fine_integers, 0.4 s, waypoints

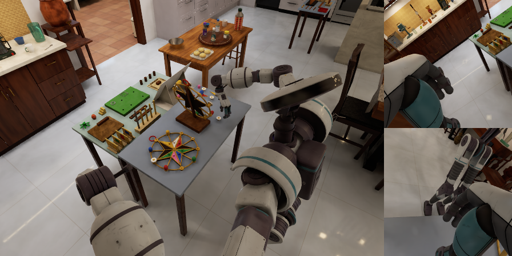R 569 -471 919, 2 0 -100, -84 54 -1, 52, tips 21 22 153, 34 94 155, 9 94 155. L 463 582 1335, 4 0 -100, -100 0 -4, 50, tips 21 -23 153, 34 -93 155, 9 -93 155. Base. Camera -61 690 2085, 44 -54 -71, -79 -62 -2
56923,-47146,91890,-14992,27427,-86,5194,2127,2187,15339,3365,9435,15485,877,9407,15490,46339,58232,133466,-22018,21995,-353,5015,2110,-2277,15305,3377,-9330,15473,879,-9334,15473,0,0,0

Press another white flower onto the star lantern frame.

62405,-49282,85843,-12889,28729,640,5198,2141,2209,15338,3361,9439,15483,874,9412,15486,46341,58233,133463,-22025,22005,-361,5057,2131,-2231,15304,3374,-9335,15471,876,-9340,15469,-6,9,1
